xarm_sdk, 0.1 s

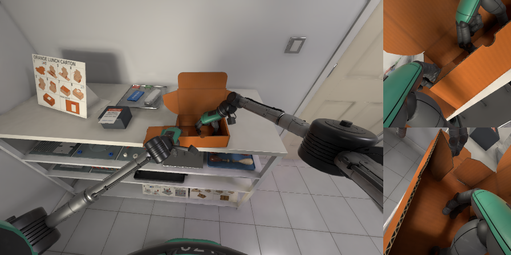R 577 -43 917, 1 0 -100, 10 99 0, 54, tips 16 13 124, 24 82 125, 6 83 125, -10 41 64, -21 39 58. L 477 90 940, 26 -3 -96, -96 7 -26, 90, tips 15 6 125, 22 -99 125, 4 -99 125, -12 -100 122, -28 -100 105. Base. Head 3 43. Camera 92 5 1427, 71 4 -70, 6 -100 0
right.set_servo_cartesian([577.5, -43.0, 917.2, 180.0, 0.5, 174.1])
right.set_gripper_position(482)
right.move_thumb(15.6, 13.1, 124.3)
right.move_index(23.6, 81.8, 125.1)
right.move_middle(6.4, 83.2, 124.9)
right.move_ring(-9.6, 40.7, 64.5)
right.move_little(-21.5, 39.3, 58.4)
left.set_servo_cartesian([477.5, 89.7, 940.4, -164.7, -0.7, -94.2])
left.set_gripper_position(797)
left.move_thumb(15.0, 5.9, 124.6)
left.move_index(22.0, -99.1, 124.6)
left.move_middle(4.1, -99.3, 125.4)
left.move_ring(-12.4, -99.9, 121.8)
left.move_little(-28.1, -99.6, 104.9)
base.move(0.0, 0.0, 0.0)
head.move(3.3, 43.1)

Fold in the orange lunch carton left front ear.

right.set_servo_cartesian([576.8, -45.3, 907.5, 179.7, 0.4, 174.1])
right.set_gripper_position(514)
right.move_thumb(15.5, 10.2, 124.7)
right.move_index(23.6, 83.1, 125.5)
right.move_middle(6.4, 83.3, 125.1)
right.move_ring(-9.6, 40.6, 64.5)
right.move_little(-21.3, 39.4, 58.5)
left.set_servo_cartesian([478.0, 128.7, 936.3, -162.2, -0.8, -94.2])
left.set_gripper_position(792)
left.move_thumb(15.2, 6.0, 124.6)
left.move_index(22.0, -97.1, 126.6)
left.move_middle(4.1, -99.4, 125.4)
left.move_ring(-12.5, -99.7, 121.8)
left.move_little(-28.1, -99.8, 105.1)
